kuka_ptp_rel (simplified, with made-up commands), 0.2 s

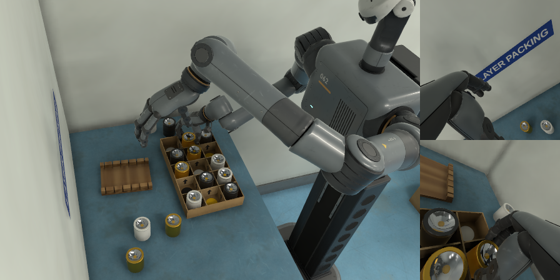R joints -26 29 -12 117 -14 -70 72, 391 -389 70, 0 -1 -100, 67 -74 1, 51, tips 18 11 124, 26 79 125, 6 79 125, -14 43 56. L joints 101 42 -64 74 -107 87 -127, 620 -19 534, 0 0 -100, -100 0 0, 96, tips 17 13 122, 29 -106 123, 6 -107 125, -18 -107 121. Torso joints 785. Base. Camera 841 611 1186, -34 -61 -71, -91 39 9

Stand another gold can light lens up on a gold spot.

R: GRIP(63.1)
R: SET_thumb({thumb_x -0.6, thumb_y -5.1, thumb_z 0.0})
R: SET_index({index_x 1.2, index_y 5.7, index_z 0.0})
R: SET_middle({middle_x 0.0, middle_y 5.6, middle_z 0.0})
R: SET_ring({ring_x -0.2, ring_y -1.1, ring_z 4.5})
